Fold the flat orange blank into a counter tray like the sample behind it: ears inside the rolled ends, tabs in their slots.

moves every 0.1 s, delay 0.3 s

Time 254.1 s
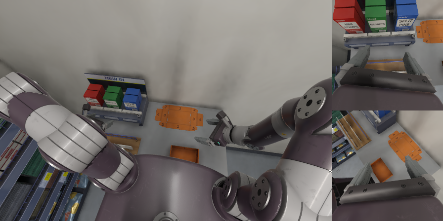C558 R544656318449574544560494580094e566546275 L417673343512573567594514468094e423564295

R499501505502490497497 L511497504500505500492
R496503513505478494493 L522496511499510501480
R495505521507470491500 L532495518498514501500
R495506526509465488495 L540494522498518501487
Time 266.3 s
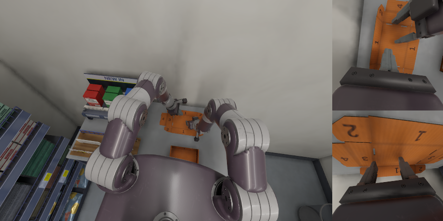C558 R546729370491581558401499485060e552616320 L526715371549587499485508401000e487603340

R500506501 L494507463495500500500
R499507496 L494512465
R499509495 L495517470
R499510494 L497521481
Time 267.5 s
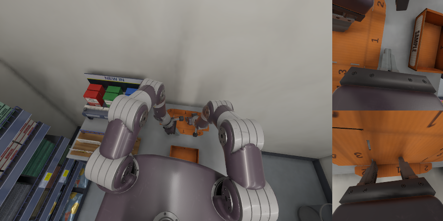C558 R546732377492579560401500486060e552620321 L522727344548586485485492402000e488610338

L499510503
L500507501
L500505500
L500504502
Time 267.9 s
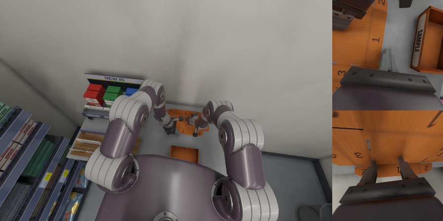C558 R546732377492580560401500486060e552620321 L522729345548586485484492402000e488613338

L500503503
L500502504
L501502505501500501500
L501502506
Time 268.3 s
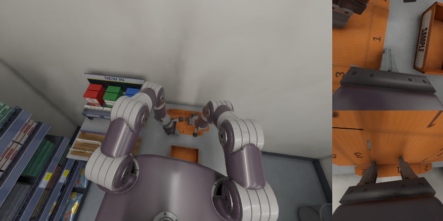C558 R546732378492579560401500486060e552620321 L522732346549586485484492402000e487616339

L501502507501500500500
L501501507
L501500506
L501497503
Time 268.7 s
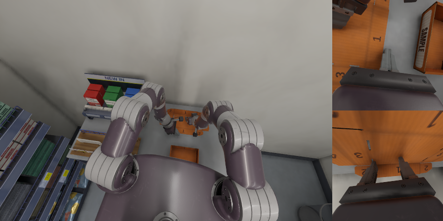C558 R546732378492579560401500486060e552620322 L522732347548587485484492402000e488616339

L501495504
L501493504
L501492505
L501493505
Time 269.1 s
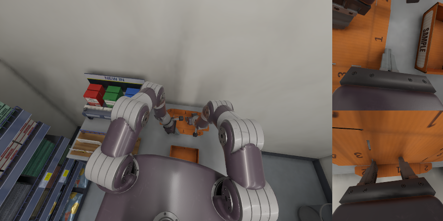C558 R546732377492579560401500486060e552620321 L522731347548586485484491402000e488615339

L502492507
L502490508
L503489510
L503490512
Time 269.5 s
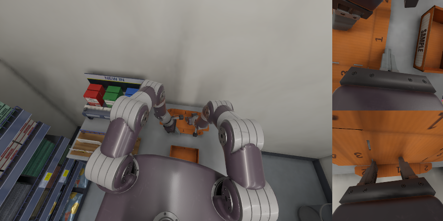C558 R546732378492579560401500487060e552620321 L522729348548586485484491402000e488613339

L503492514
L503494515
L504498517
L504501518
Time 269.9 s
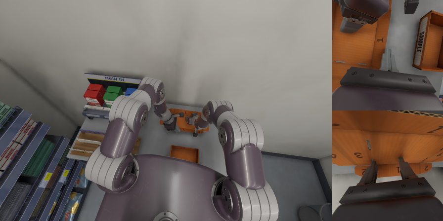C558 R546732378492579560401500487060e552620322 L522725351548586484484491402000e487609341

L504504518
L503504516
L502504513
L502505511
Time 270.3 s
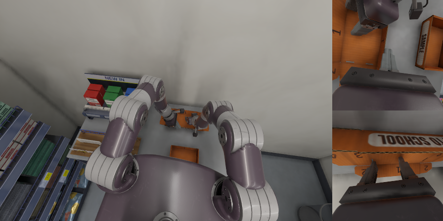C558 R546732378492579561401500487060e552620322 L523723356548586485484492402000e487609342

L502506509
L502506507
L501505504
hold
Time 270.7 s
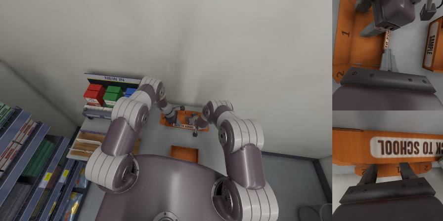C558 R546732378492579560401500487060e552620321 L524725362548586485484492402000e487614343

L500497495
L499494490
L498494485
L497495482
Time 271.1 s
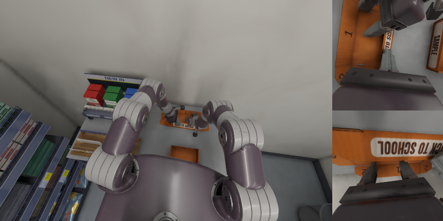C558 R546732378492579560401500487060e552620321 L525726363548586486484492402000e487614343

L493500479501501501500
L488504477
L479507484502500503500
L471508494504500505500
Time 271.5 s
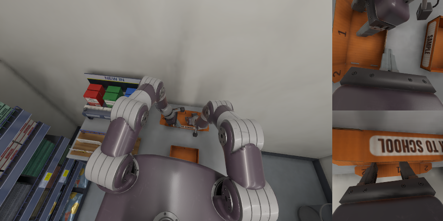C558 R546732378492579560401500487060e552620321 L523724357548587486484493401000e487610341

L468508501505500505500
L468507504505500505500
L469505506503500505500
L472503507502500505500
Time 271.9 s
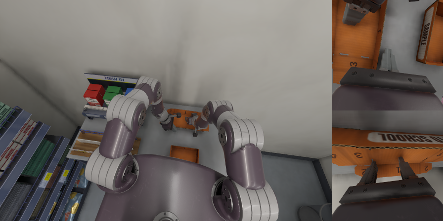C558 R546732377492579560401500487060e552620321 L513727351544589490484497401000e482609340

L483502504501501504500
hold
hold
L501500500
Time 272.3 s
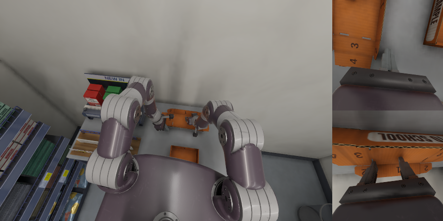C558 R546732377492579560401500487060e552620321 L501729354538592494484500401000e476609341

L501500502
L501501510
L502502518500499500500
L503501523
